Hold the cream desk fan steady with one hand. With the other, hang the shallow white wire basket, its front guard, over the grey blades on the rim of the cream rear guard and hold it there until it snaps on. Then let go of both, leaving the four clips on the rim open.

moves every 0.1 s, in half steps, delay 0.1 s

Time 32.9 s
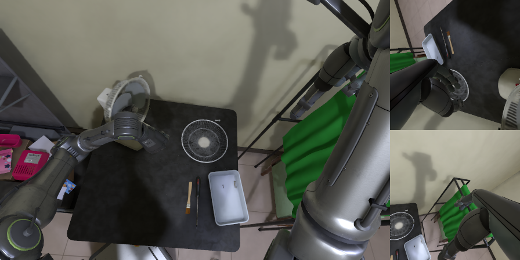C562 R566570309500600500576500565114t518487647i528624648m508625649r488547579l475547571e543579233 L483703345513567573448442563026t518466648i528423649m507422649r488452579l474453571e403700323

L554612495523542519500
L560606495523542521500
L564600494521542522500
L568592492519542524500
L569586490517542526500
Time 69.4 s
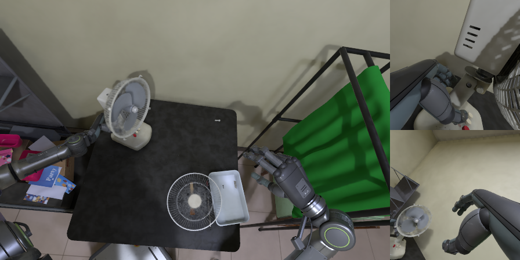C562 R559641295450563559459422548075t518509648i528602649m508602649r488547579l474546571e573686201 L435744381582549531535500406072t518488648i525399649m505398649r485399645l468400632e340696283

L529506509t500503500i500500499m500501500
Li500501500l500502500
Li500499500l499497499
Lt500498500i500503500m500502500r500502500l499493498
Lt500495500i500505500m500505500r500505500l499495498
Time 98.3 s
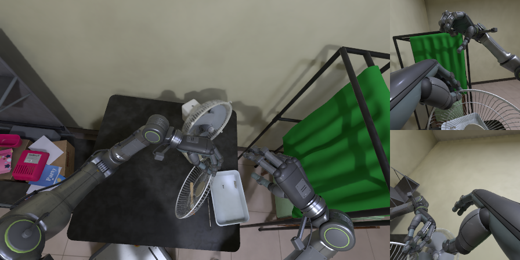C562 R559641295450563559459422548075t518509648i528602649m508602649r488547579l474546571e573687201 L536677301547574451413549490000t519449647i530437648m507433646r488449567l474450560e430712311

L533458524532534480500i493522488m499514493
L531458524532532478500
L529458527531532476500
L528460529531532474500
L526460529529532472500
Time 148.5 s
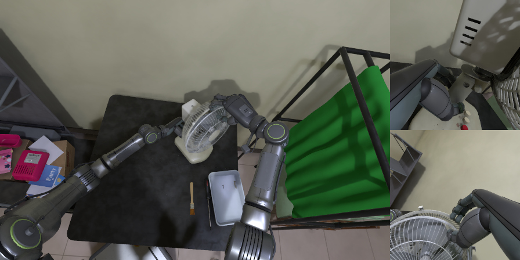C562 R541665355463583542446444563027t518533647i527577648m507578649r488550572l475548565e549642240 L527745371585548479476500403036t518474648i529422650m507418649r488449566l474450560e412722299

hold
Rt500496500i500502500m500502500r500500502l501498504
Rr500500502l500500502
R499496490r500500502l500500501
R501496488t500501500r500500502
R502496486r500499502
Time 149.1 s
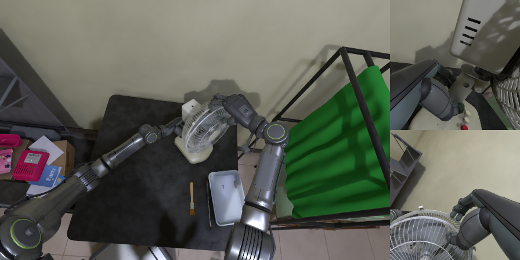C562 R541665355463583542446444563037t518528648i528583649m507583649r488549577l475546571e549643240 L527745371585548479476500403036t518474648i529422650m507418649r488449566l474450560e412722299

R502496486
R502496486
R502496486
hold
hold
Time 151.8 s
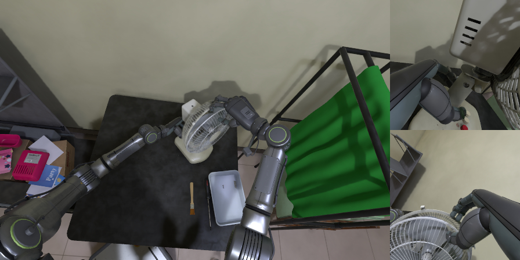C562 R542665353463583542446444563036t518529648i528583649m507583649r488548579l475546571e550648239 L527745371585548479476500403064t517485648i528405649m507403649r488452574l474453567e412722299

Lt500511500i500489500m500489500r500500503l500500502
Lt500511500i500489500m500489500
Lt500512500i500489500m500489500l501500502
Lt500511500i500490500m500489500
Lt500511499i500493500m500489500
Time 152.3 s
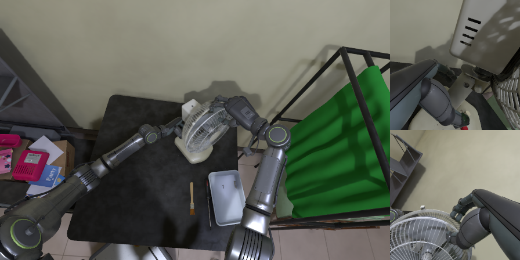C562 R542665353463583542446444563036t518529648i528583649m507583649r488548579l475546571e550648239 L527745371585548479476500403098t518502648i528387649m508386649r488452578l474453570e412722299

Lt500506499m500494500
Li500496500
hold
hold
hold
hold
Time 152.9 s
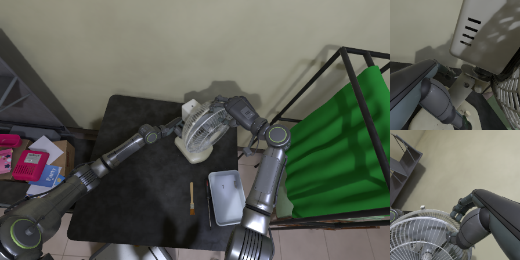C562 R542665353463583542446444563036t518529648i528583649m507583649r488548579l475546571e550648239 L527745371585548479476500403114t518512647i529377649m508376649r488452578l475453571e412722299

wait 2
L498496498
L494494499
L490492499
L482490500
L476488503
L470486504
L465484506
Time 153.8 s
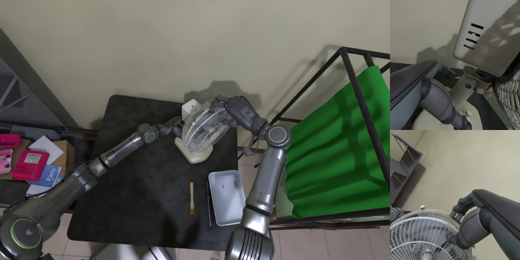C562 R542665353463583542446444563036t518529648i528583649m507583649r488548579l475546571e550648239 L525744372585548479476500403114t518512647i529377649m508376649r488452578l475453571e409721299

L457484507
L448482506500498500500
L441482497498494498500
L441482481498490496500
L448486454495484493500
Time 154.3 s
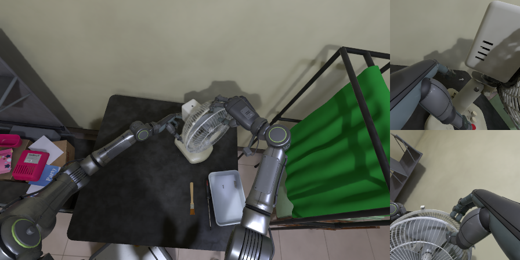C562 R542665353463583542446444563036t518529648i528583649m507583649r488548579l475546571e550648239 L516741374585548480477500403114t518512647i529377649m508376649r488452578l475453571e401719300

L462484432496480486500
L476478414496478482500
L487468409495476478500
L493456410497476476500
L494448414497476476500
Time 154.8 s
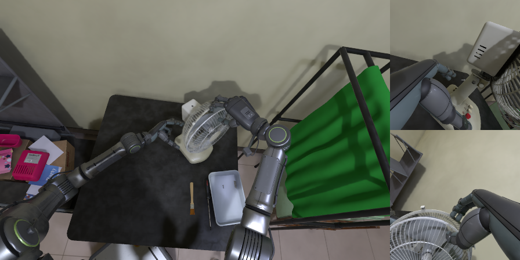C562 R542665353463583542446444563036t518529648i528583649m507583649r488548579l475546571e550648239 L509738362591541490490498400114t518512647i529377649m508376649r488452578l475453571e391725287

L490442421499476474500
L487436425499478474500
L482430432499478476500
L478428436499478476500
L475424443501476476500
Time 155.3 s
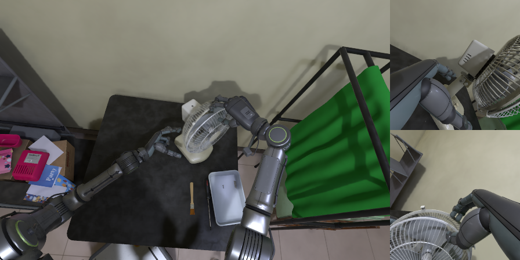C562 R542665353463583542446444563036t518529648i528583649m507583649r488548579l475546571e550647239 L507726347597525506507497400114t518512647i529377649m508376649r488452578l475453571e390732268

L474422449501476476500
L470420455501474478500
L473420461499474478500
L478422470499474478500
L491428479500476480500
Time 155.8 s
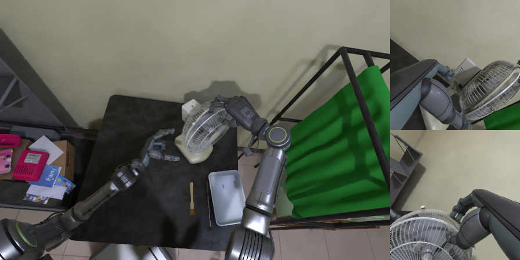C562 R542665353463583542446444563036t518529648i528583649m507583649r488548579l475546571e550647239 L501711338597511522523495403114t518512647i529377649m508376649r488452578l475453571e393735251

L515442494500480484500
L539460505499486488500
L550478516
L553492520
L547496521
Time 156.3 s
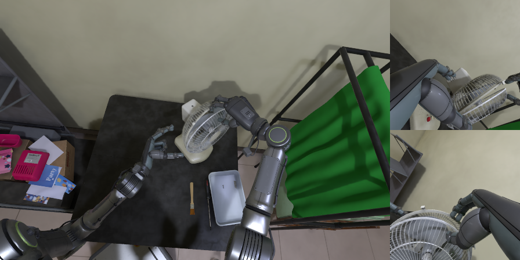C562 R542665353463583542446444563036t518529648i528583649m507583649r488548579l475546571e550647239 L504700338594501534534491406114t518512647i529377649m508376649r488452578l475453571e406738245

L541498519
L534498514
L529500511
L523498507
L517498506
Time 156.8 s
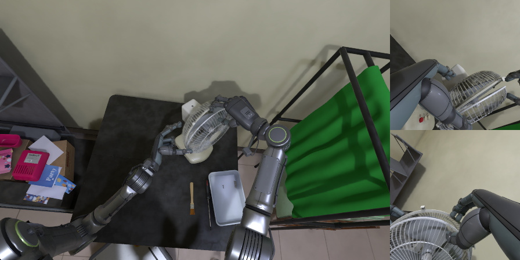C562 R542665353463583542446444563036t518529648i528583649m507583649r488548579l475546571e550647239 L512700342594500535535491407114t518512647i529377649m508376649r488452578l475453571e414738250

hold
hold
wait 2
R499498492
R501496490
R504496485
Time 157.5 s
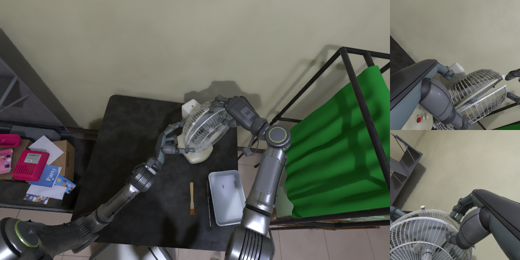C562 R542665353463583542446444563036t518529648i528583649m507583649r488548579l475546571e550647239 L515700344594501535535491407114t518512647i529377649m508376649r488452578l475453571e416738251

R508494483
R510494481
R511494478
R511494476
R511494476
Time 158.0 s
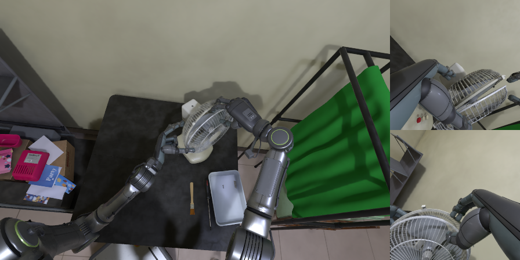C562 R543665351463583542446444563036t518529648i528583649m507583649r488548579l475546571e551650237 L515700344594501535535491407114t518512647i529377649m508376649r488452578l475453571e416738251

R510494481
R506496485
R503496490
R501496492
hold
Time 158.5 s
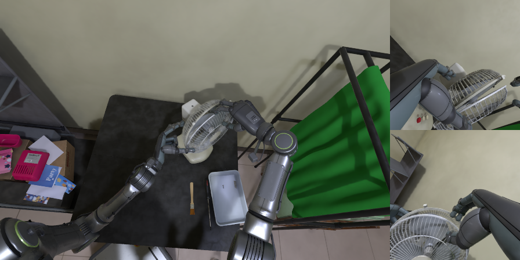C562 R545664348463583542446444563036t518529648i528583649m507583649r488548579l475546571e553653236 L515700344594501535535491407114t518512647i529377649m508376649r488452578l475453571e416738251

hold
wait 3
R500498496
R500498498
hold
hold
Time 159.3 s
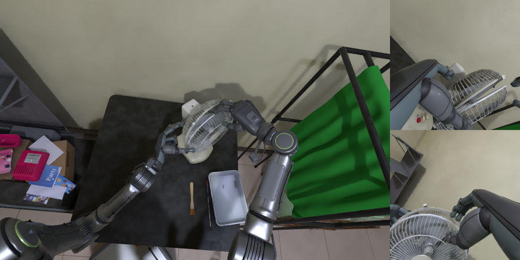C562 R546664349463583542446444563036t518529648i528583649m507583649r488548579l475546571e553653236 L515700344594501535535491407114t518512647i529377649m508376649r488452578l475453571e416738251

hold
hold
R510486481495504507500
R522478467490508515500
R530474462485514524500
R530478464482518530500
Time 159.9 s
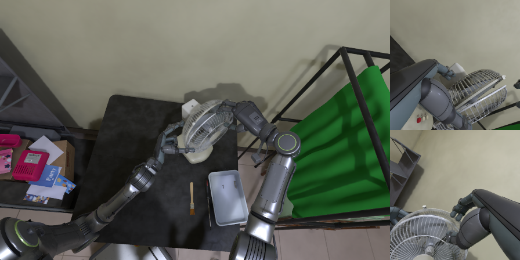C562 R548662346461583540450444566036t518529648i528583649m507583649r488548579l475546571e554654235 L514700344594501535535491407114t518512647i529377649m508376649r488452578l475453571e416738251

R525484471478520535500
R519490476476522537500
R516494480477522539500
R516498482475522539500
R518500482475522541500
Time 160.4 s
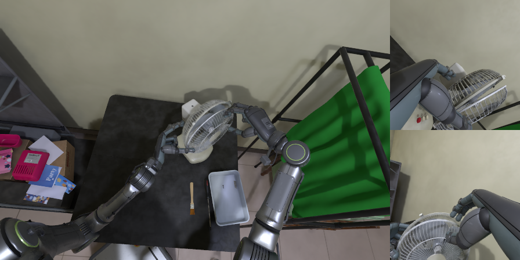C562 R552660342447577535474446580036t518529648i528583649m507583649r488548579l475546571e558659231 L514700344594501535535491407114t518512647i529377649m508376649r488452578l475453571e416738251

R518506482475524539500
R519514477475524539500
R519520476474524537500t500498500i500502500m500502500
R519530472472524538500t500494500i500505500m500506500
R517538472470524536500t500491500i500509500m500509500
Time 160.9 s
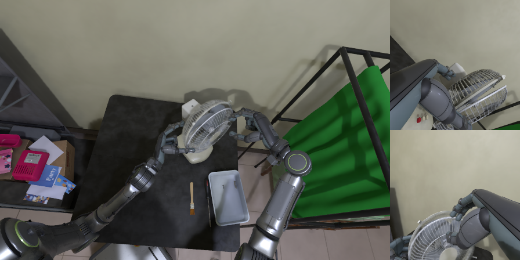C562 R555662338433567531502459591038t518528648i528584649m507583649r488548579l475546571e559667227 L515700344594501535535491407114t518512647i529377649m508376649r488452578l475453571e416738251

R513546472470522536500t500489500i500510500m500510500
R511550473468520536500t500489500i500511500m500511500
R507550475468520536500t500489500i500511500m500511500
R505548477468520536500t500489500i500511500m500511500
R504546481468520536500t500488500i500511500m500511500
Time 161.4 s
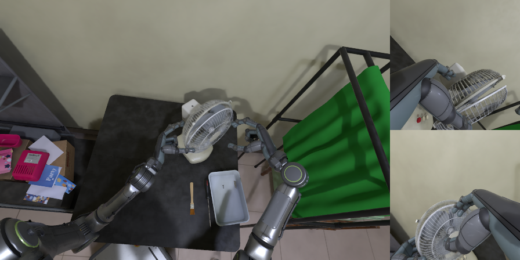C562 R557671333422555529524483596070t518512648i528600649m507600649r488548579l475546571e559676222 L515700344594501535535491407114t518512647i529377649m508376649r488452578l475453571e416738251

R502544484468518536500t500488500i500511500m500511500
R500542486468518536500t500488500i500511500m500511500
R499540488470518538500t500489500i500511500m500511500
R499538490470518538500t500491500i500509500m500509500
R499538490470518538500
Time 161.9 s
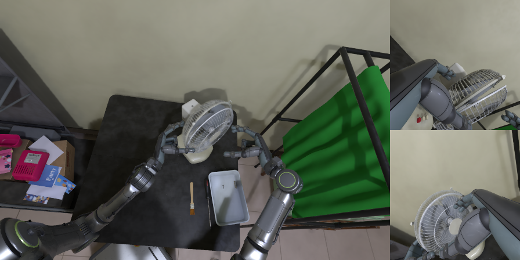C562 R557679331413540530537511592106t518494648i528618649m507617650r488548579l475546571e557683219 L515700344594501535535491407114t518512647i529377649m508376649r488452578l475453571e416738251

R501536492470520538500
R501538492470520538500
R501536494470520538500
R499536494470520538500
R500536496470520538500
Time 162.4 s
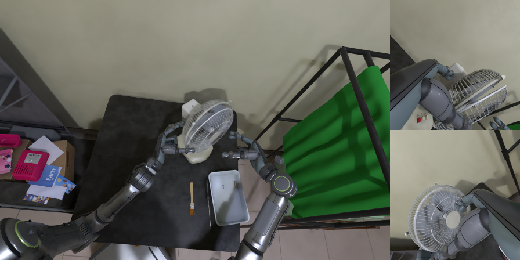C562 R557686330409523535542540581113t518490648i528621649m507621650r488548579l475546571e555687217 L515700344594501535535491407114t518512647i529377649m508376649r488452578l475453571e416738251

R500536496470520538500
R500538498470520538500
R498540498470520536500
R498540498470520536500
R498538498470520536500
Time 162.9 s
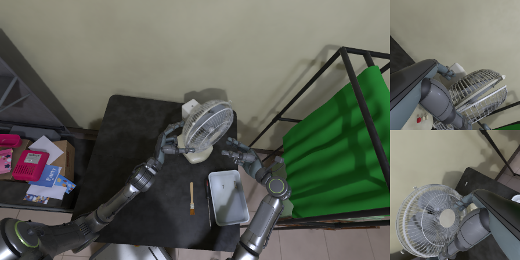C562 R557693331411508545538566565113t518490648i528621649m507621650r488548579l475546571e553691216 L515700344594501535535491407114t518512647i529377649m508376649r488452578l475453571e416738251

R498538498470520538500
R498540498470520538500
R496542500470520538500
R496544500470520536500
R494544501470522536500
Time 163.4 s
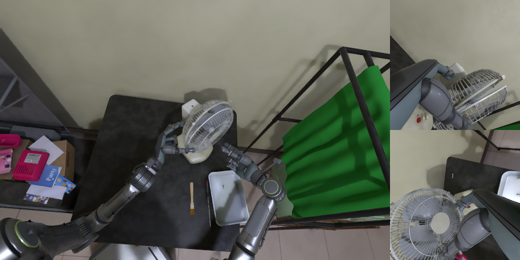C562 R557701332418496557526586544113t518490648i528621649m507621650r488548579l475546571e551693215 L515700344594501535535491407114t518512647i529377649m508376649r488452578l475453571e416738251

R492544503470522536500
R490546503468522536500
R489546507470522536500
R485548510470520534500
R481546512473518529500
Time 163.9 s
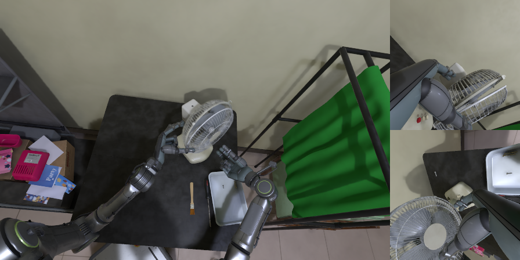C562 R556710334429490570508597522113t518490648i528621649m507621650r488548579l475546571e548695215 L515700344594501535535491407114t518512647i529377649m508376649r488452578l475453571e416738251

R476542517477516525500
R472536521482512518500
R476524517487508512500
hold
hold
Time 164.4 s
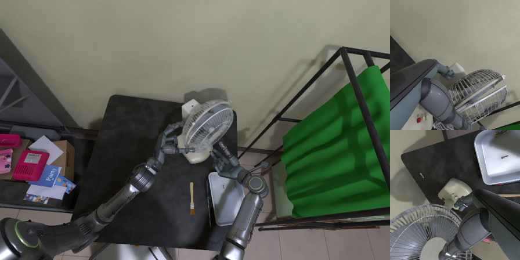C562 R552718338437490577494599508113t518490648i528621649m507621650r488548579l475546571e545693218 L515700344594501535535491407114t518512647i529377649m508376649r488452578l475453571e416738251

hold
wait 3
R500496498
R500496500
hold
hold
